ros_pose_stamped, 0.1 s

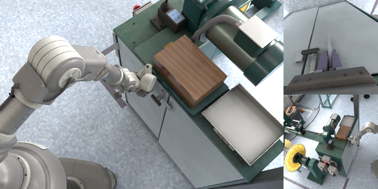R 475 -405 343, 35 -36 -87, 71 70 0, 16. Camera 31 -438 1316, 38 5 -92, 12 -99 0
pose: {position: {x: 0.4747, y: -0.4054, z: 0.3430}, orientation: {x: 0.373, y: 0.891, z: -0.100, w: 0.238}}
gripper: {position: 0.0160}

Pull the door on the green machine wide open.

pose: {position: {x: 0.4674, y: -0.4025, z: 0.3426}, orientation: {x: 0.384, y: 0.886, z: -0.103, w: 0.237}}
gripper: {position: 0.0004}
